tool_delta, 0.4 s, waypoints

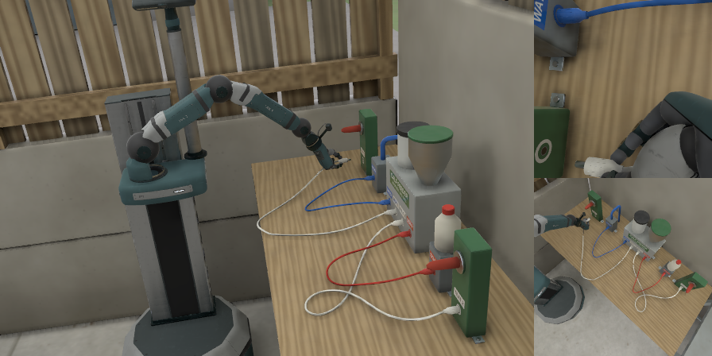R 199 899 2034, 66 44 61, -2 82 -57, 4, tips 15 32 124, 16 57 125, 7 45 62. Base. Camera 1780, -5 42 91, 99 11 0

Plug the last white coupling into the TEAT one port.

R507505512500501500496t502513496i502487495m500500500
